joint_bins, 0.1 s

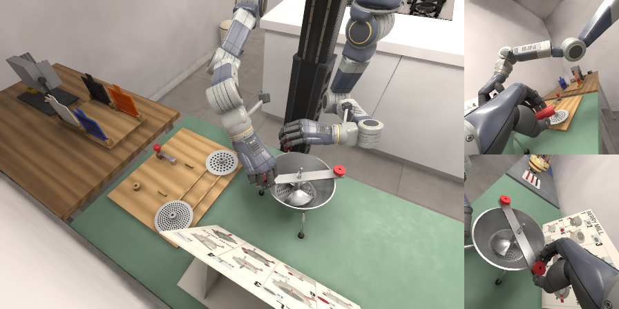R joints -18 74 -36 36 57 -74 -38, 587 167 173, 0 0 -100, 24 97 0, 23, tips 14 28 124, 24 65 126, 6 65 125, -10 40 66, -22 39 59. L joints 79 -3 -44 108 84 -97 -59, 388 137 143, 23 -71 -66, -52 49 -70, 17, tips 16 -31 124, 21 -63 125, 4 -63 125, -13 -62 122, -28 -61 109. Torso joints 654. Base. Camera 916 357 710, -49 -43 -76, -60 80 -5

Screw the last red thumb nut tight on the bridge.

130 123 119 146 106 131 178 19 128 128 128 128 128 128 128 128 128 128 128 127 128 129 127 128 128 128 128 128 128 128 6 128 128 128 128 128 128 128 128 128 128 128 128 128 128 128 128 128 128 128
